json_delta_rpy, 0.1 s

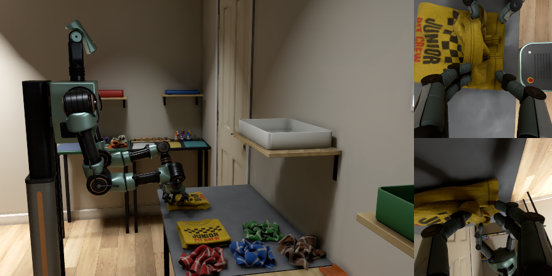R 465 -32 808, 8 65 -75, -97 22 9, 36, tips 0 -27 146, 12 26 147, -12 26 147. L 474 82 809, 12 -49 -86, -99 2 -15, 37, tips 0 28 145, 12 -26 147, -12 -27 146. Base. Camera 193 -1682 1413, 25 95 -18, 97 -25 1

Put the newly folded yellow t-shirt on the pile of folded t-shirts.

{"right": {"position": {"x": -2.0, "y": -0.2, "z": 0.9}, "grip": 0.32}, "left": {"position": {"x": -2.0, "y": -0.3, "z": 1.0}, "rotation": {"roll": -0.2, "pitch": -0.2, "yaw": 0.0}, "grip": 0.32}}
